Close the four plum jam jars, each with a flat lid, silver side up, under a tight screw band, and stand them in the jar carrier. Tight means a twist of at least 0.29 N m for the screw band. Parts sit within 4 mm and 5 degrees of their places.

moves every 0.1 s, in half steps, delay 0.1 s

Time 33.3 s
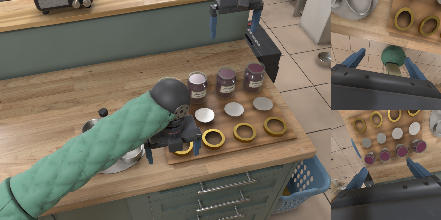C549 R546630437500600500402500482110e663596391 L501669359500600500598500518110e404641283

hold
hold
hold
R516508500492510500500 L512486508499500502480
R534520505484522500496 L527478522499500502471
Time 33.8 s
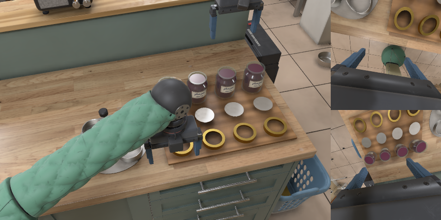C549 R547630437500600498401500484110e663596391 L502668359500600500598500518110e405640285

R555534513473536499500 L556480546
R567542514467546499495 L578486563500498500489e541464600
R570546515464550504500 L591492577e552462614
R567544512463552506500 L594494580500498500500e559466616
R565542512462552510500 L598496581500498500500e568472621
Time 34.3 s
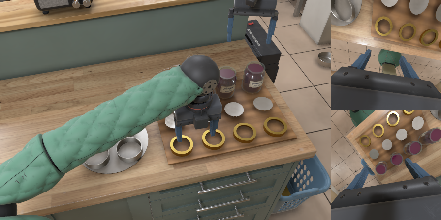C549 R561641440494596473402499520104e673604394 L519665374500600499598500519080e413631304

R563544513463552513495 L598498581e574474616
R564542518466550518500 L597500583502498501500
R563542519467550520500 L597498583
R561544521468552524500e595578495 L599498583502498499500
R558548522472552527495e599578486 L599500585502498499500
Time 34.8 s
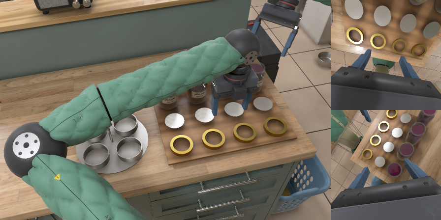C549 R577653445462580454423500563099e697620395 L544665397499600499598501521080e433623333

R556550524475550530500e599582480 L596506582500496500500
R553554525476550533500e598592475 L592514579
R549560526477550537500e596596468 L585530575502498499500
R543568524481546538496e586598466 L575546566502498499500
R532578521485540537500e571604470 L559566556
